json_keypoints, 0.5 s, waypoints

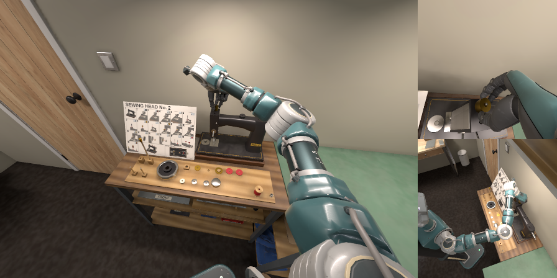R 685 -276 298, 1 0 -100, 54 -84 1, 22, tips 13 27 124, 25 63 126, 5 64 126, -10 43 56, -22 42 51. Base. Head -21 44. Camera 133 -33 653, 67 -25 -69, -35 -94 0
{"arm": {"points": [684.7, -275.8, 418.5, 674.1, -258.5, 298.3, 696.5, -293.8, 298.6], "thumb": [12.7, 26.6, 124.3], "index": [25.1, 62.8, 125.5], "middle": [4.6, 64.1, 126.0], "ring": [-9.8, 42.8, 56.2], "little": [-21.6, 41.5, 50.9]}, "base": [0.0, 0.0, 0.000], "head": [-0.360, 0.762]}

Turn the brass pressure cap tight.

{"arm": {"points": [684.4, -276.2, 417.8, 669.9, -253.9, 297.7, 698.8, -299.6, 297.9], "thumb": [14.6, 22.3, 124.1], "index": [24.2, 71.7, 124.7], "middle": [5.8, 70.5, 125.1], "ring": [-9.8, 40.8, 60.2], "little": [-21.6, 39.3, 56.1]}}
